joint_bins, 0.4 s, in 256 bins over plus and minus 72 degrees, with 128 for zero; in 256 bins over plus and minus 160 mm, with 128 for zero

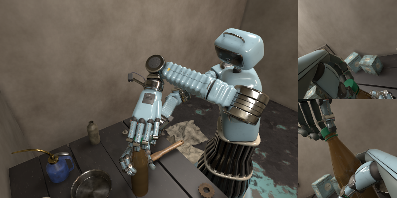R joints 92 -13 -62 55 -136 8 -94, 436 516 162, -55 77 -33, 74 63 24, 60, tips 16 53 129, 25 129 127, 7 129 128, -12 130 123, -27 128 106. L joints 0 127 28 99 77 -111 106, 452 511 293, 6 7 -100, 4 -100 -7, 28, tips 16 -66 127, 25 -110 128, 6 -111 128, -11 -105 122, -28 -107 106. Torso joints 238. Camera 322 907 730, 20 -80 -56, -97 -24 1

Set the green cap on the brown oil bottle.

127 128 128 128 128 128 128 105 128 128 128 128 128 128 128 128 128 128 128 128 128 128 128 152 72 154 150 96 127 54 60 128 128 128 128 128 128 128 128 128 128 128 128 128 128 128 129
